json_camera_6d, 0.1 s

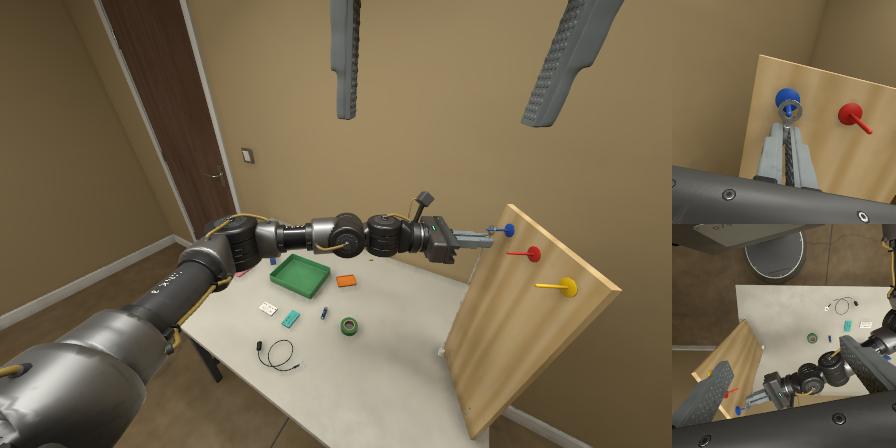R 66 -81 148, 0 85 53, -96 -15 24, 110. L 308 34 468, 100 4 -8, -9 53 -85, 5. Base. Head 16 32. Camera 1551, 0 -85 -53
{"right": {"position": [0.066, -0.081, 0.148], "rotation": [-0.278, 0.509, -0.815, -0.961, -0.148, 0.235], "gripper": 0.110}, "left": {"position": [0.308, 0.034, 0.468], "rotation": [-0.004, -0.850, -0.528, -0.091, 0.526, -0.846], "gripper": 0.005}, "base": [0.000, 0.000, 0.000], "head": [0.282, 0.559]}

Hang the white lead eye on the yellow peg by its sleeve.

{"right": {"position": [0.066, -0.081, 0.148], "rotation": [-0.278, 0.509, -0.815, -0.961, -0.147, 0.235], "gripper": 0.110}, "left": {"position": [0.291, 0.035, 0.467], "rotation": [-0.004, -0.850, -0.527, -0.090, 0.525, -0.846], "gripper": 0.000}, "base": [0.000, 0.000, 0.000], "head": [0.283, 0.559]}
